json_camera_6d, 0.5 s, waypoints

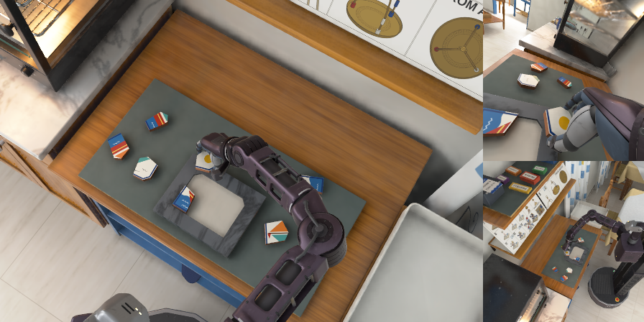R -85 0 1418, -22 49 84, -59 -76 29, 31, tips 13 10 105, 13 70 105, 5 38 53, -8 34 48, -18 35 43. Base. Camera 1402, 3 -37 -93
{"arm": {"position": [-0.085, 0.000, 1.418], "rotation": [-0.781, 0.431, -0.452, -0.585, -0.758, 0.288], "gripper": 0.031, "thumb": [0.013, 0.010, 0.105], "index": [0.013, 0.070, 0.105], "middle": [0.005, 0.038, 0.053], "ring": [-0.008, 0.034, 0.048], "little": [-0.018, 0.035, 0.043]}, "base": [0.000, 0.000, 0.000]}

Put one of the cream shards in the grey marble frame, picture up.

{"arm": {"position": [-0.050, 0.049, 1.400], "rotation": [-0.233, 0.783, -0.577, -0.969, -0.239, 0.067], "gripper": 0.016, "thumb": [0.014, 0.026, 0.102], "index": [0.014, 0.054, 0.103], "middle": [0.005, 0.038, 0.053], "ring": [-0.009, 0.035, 0.047], "little": [-0.018, 0.035, 0.043]}, "base": [0.000, 0.000, 0.000]}
